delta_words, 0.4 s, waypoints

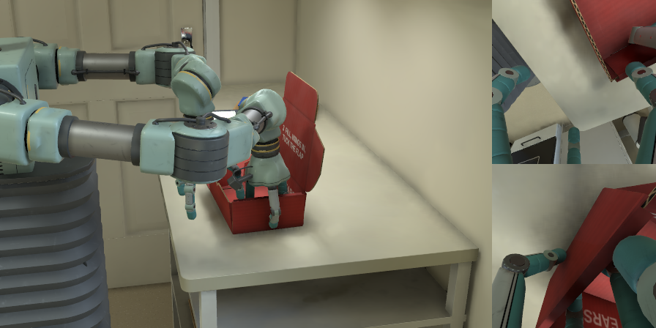R 52 618 1260, 9 100 2, -20 -1 98, 8, tips 0 -20 145, 10 4 146, -4 4 143. L -87 556 1223, 3 100 0, 97 -3 24, 125, tips 0 76 146, 58 -34 146, -58 -34 146. Base. Camera 641, 0 37 93, 100 0 0

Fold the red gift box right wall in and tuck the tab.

R right 4 away 1 ccw 1 tipleft 1 open 20t500492501i510507500m486508501 L down 14 away 2 tipleft 4 close 16t500491502i500500500m500500500 B500500500
